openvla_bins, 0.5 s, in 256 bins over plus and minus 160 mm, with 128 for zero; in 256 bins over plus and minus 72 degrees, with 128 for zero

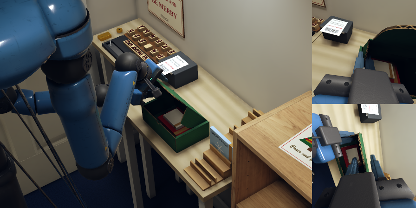R 11 -69 1741, 42 21 88, 62 -78 -11, 34. L -3 -46 1858, 79 -8 61, 57 46 -68, 7. Base. Camera 1284, -7 -76 -65

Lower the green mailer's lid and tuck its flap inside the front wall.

129 128 128 128 128 128 19 128 128 128 128 128 128 68 128 128 128
